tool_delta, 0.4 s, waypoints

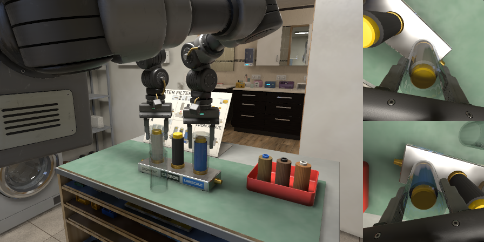R 61 259 756, 0 100 1, -100 0 7, 56. L -92 260 853, 0 100 0, -100 0 6, 56. Base. Camera 402, 0 23 97, 100 1 0

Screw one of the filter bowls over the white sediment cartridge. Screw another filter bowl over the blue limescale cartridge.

R500500502500500536491 L501500502500500536491 B500500500
